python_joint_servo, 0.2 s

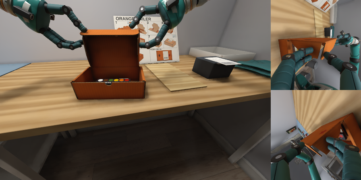R joints 102 58 -86 82 -27 43 -45, 580 -12 981, 5 85 -53, -49 -44 -75, 59, tips 0 -38 146, 12 35 147, -12 40 147. L joints 57 63 -24 89 -61 69 -65, 550 180 973, 13 -85 -51, -2 -52 86, 28, tips 0 29 146, 12 -15 146, -12 -18 146. Torso joints 437. Base. Head 0 32. Camera 193 -1 996, 85 0 -53, 0 -100 0
right.servo_j([1.777, 1.006, -1.501, 1.432, -0.479, 0.744, -0.781])
right.gripper.move(0.059)
right.move_thumb(0.000, -0.038, 0.146)
right.move_index(0.012, 0.035, 0.147)
right.move_middle(-0.012, 0.040, 0.147)
left.servo_j([0.997, 1.101, -0.412, 1.551, -1.065, 1.202, -1.127])
left.gripper.move(0.028)
left.move_thumb(0.000, 0.029, 0.146)
left.move_index(0.012, -0.015, 0.146)
left.move_middle(-0.012, -0.018, 0.146)
torso.move(0.437)
base.move(0.000, 0.000, 0.000)
head.move(0.000, 0.557)

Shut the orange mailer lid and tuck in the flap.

right.servo_j([1.995, 0.837, -1.668, 1.251, -0.636, 0.979, -0.516])
right.gripper.move(0.058)
right.move_thumb(0.000, -0.039, 0.146)
right.move_index(0.012, 0.036, 0.147)
right.move_middle(-0.012, 0.038, 0.147)
left.servo_j([0.996, 1.096, -0.412, 1.552, -1.066, 1.204, -1.142])
left.gripper.move(0.027)
left.move_thumb(0.000, 0.027, 0.145)
left.move_index(0.012, -0.016, 0.147)
